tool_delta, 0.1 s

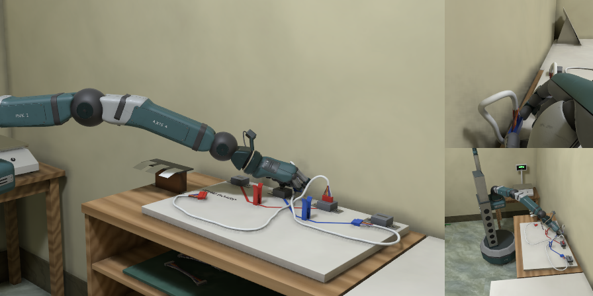R 212 461 1464, 55 69 46, 73 -14 -67, 13, tips 18 27 107, 17 66 108, 7 45 63. Base. Camera 505, 0 24 97, 100 -2 0

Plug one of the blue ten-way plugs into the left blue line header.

R502482497505496502487t501526485i505476486m500500500 B500500500
